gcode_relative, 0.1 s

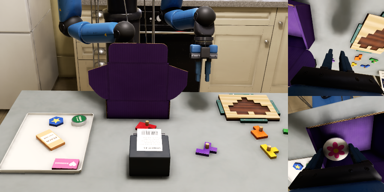R 314 -45 91, 0 -1 -100, 18 98 -1, 79. L 373 239 141, 34 -6 -94, 17 99 0, 24. Base. Camera 1508 -187 737, -86 16 -49, 17 98 1

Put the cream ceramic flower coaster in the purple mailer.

T1 G91 G1 X0.2 Y1.1 Z-23.0 A0.0 B0.0 C0.0 S73.7
